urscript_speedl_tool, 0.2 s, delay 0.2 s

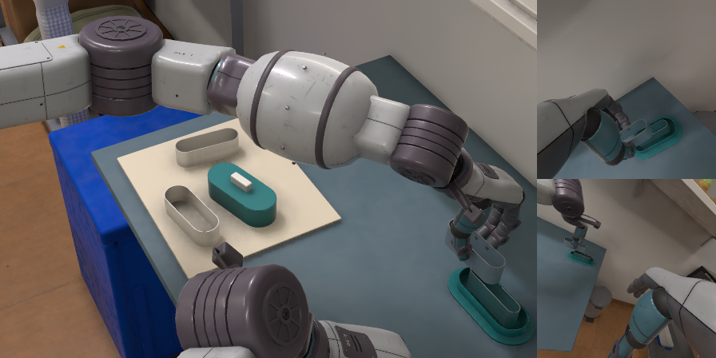R 89 771 463, 0 100 0, 98 0 19, 119, tips 21 -14 152, 30 130 154, 6 130 155. L 307 918 835, -2 100 0, -86 -2 -50, 25, tips 22 -35 153, 29 -80 154, 6 -80 154. Base. Camera 1025, 0 69 73, 100 0 0

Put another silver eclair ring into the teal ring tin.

speedl(in_tool([0.000, 0.000, 0.000, 0.00, 0.00, 0.00]), a=5) # right
rq_move(0) # right
set_thumb([0.000, 0.000, 0.000]) # right
set_index([0.000, 0.000, 0.000]) # right
set_middle([0.000, 0.000, 0.000]) # right
speedl(in_tool([0.053, -0.013, 0.053, 0.00, 0.00, 0.00]), a=5) # left
rq_move(233) # left
set_thumb([0.000, 0.000, 0.000]) # left
set_index([0.000, 0.000, 0.000]) # left
set_middle([0.000, 0.000, 0.000]) # left
set_base([0.000, 0.000, 0.00])
